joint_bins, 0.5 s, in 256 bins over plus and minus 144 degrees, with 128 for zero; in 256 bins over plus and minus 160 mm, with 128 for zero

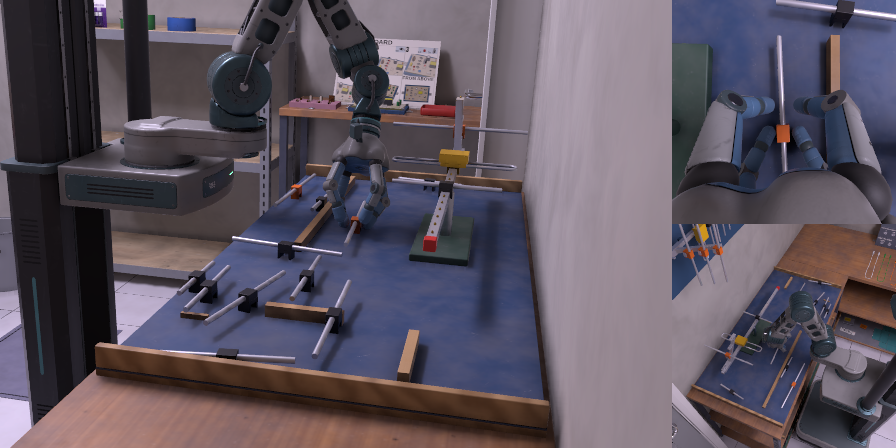R joints 0 -27 18 140 33 32 -123, 470 -55 45, 1 -51 -86, -71 60 -37, 41, tips 0 -30 158, 30 0 158, 0 30 157, -31 0 157. Torso joints 583. Base. Camera 696 -1388 445, -18 94 -29, 98 20 3

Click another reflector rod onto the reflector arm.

125 131 122 128 130 132 141 57 128 130 128 126 128 129 128 127 128 131 128 128 128 128 128 128
